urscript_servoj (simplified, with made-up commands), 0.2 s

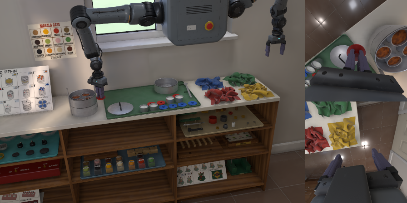R joints 14 123 -70 115 -31 12 96, 166 -627 1125, 0 0 -100, 0 -100 0, 94. L joints 44 100 -99 113 -36 -12 50, 178 533 981, 0 0 -100, 73 69 0, 14. Torso joints 638. Base. Camera -1623 566 1822, 87 -17 -45, -22 -98 -4
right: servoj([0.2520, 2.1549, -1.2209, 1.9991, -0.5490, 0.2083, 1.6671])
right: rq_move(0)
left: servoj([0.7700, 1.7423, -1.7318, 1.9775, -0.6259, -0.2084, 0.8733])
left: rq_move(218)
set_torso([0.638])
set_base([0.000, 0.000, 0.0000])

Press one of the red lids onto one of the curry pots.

right: servoj([0.2510, 2.1517, -1.2208, 1.9976, -0.5490, 0.2057, 1.6672])
left: servoj([0.7943, 1.7691, -1.7099, 1.8629, -0.6616, -0.0926, 0.7947])
left: rq_move(255)
set_torso([0.639])
set_base([0.000, 0.000, -0.0001])
